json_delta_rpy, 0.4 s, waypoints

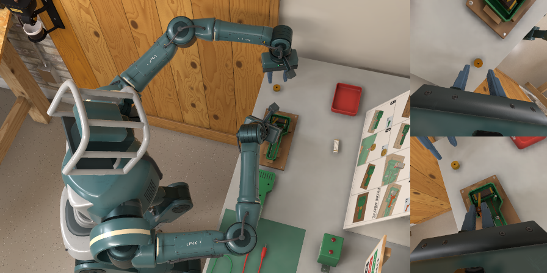R 528 136 42, 40 50 -77, 79 -62 0, 13. L 587 295 68, -2 -1 -100, -100 6 2, 40. Base. Camera 312 -677 1532, 0 48 -88, 98 -15 -8

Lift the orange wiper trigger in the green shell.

{"right": {"position": {"x": 0.1, "y": 0.1, "z": 6.7}, "rotation": {"roll": 0.0, "pitch": 0.0, "yaw": 0.1}, "grip": 0.00}, "left": {"position": {"x": 0.1, "y": 0.0, "z": 0.0}}, "base": {"forward": -0.2, "left": 0.1, "turn_left": 0.0}}
